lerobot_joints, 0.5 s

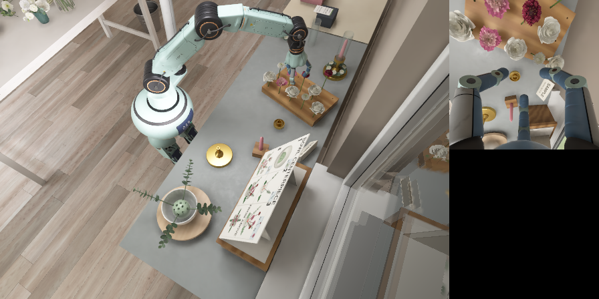R joints -33 35 69 -5 63 60, 533 336 268, 13 5 -99, 90 -43 10, 60, tips 0 -38 147, 33 19 147, -33 19 146. Torso joints 303. Base. Camera 760 -616 1236, -30 40 -87, 87 49 -7
{"j1.pos": -33.2, "j2.pos": 35.1, "j3.pos": 69.1, "j4.pos": -5.4, "j5.pos": 63.2, "j6.pos": 60.2, "grip.pos": 42, "thumb_x.pos": 0.0, "thumb_y.pos": -37.9, "thumb_z.pos": 146.5, "index_x.pos": 32.9, "index_y.pos": 19.1, "index_z.pos": 146.5, "middle_x.pos": -32.9, "middle_y.pos": 18.8, "middle_z.pos": 146.4, "t1.pos": 303.4, "forward.pos": 0.0, "left.pos": 0.0, "turn_left.pos": 0.0}

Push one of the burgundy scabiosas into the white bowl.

{"j1.pos": -39.4, "j2.pos": 46.4, "j3.pos": 51.7, "j4.pos": -5.5, "j5.pos": 66.5, "j6.pos": 70.0, "grip.pos": 43, "thumb_x.pos": 0.0, "thumb_y.pos": -37.7, "thumb_z.pos": 146.4, "index_x.pos": 33.2, "index_y.pos": 19.2, "index_z.pos": 146.6, "middle_x.pos": -33.3, "middle_y.pos": 19.0, "middle_z.pos": 146.7, "t1.pos": 303.4, "forward.pos": 0.0, "left.pos": 0.0, "turn_left.pos": 0.0}
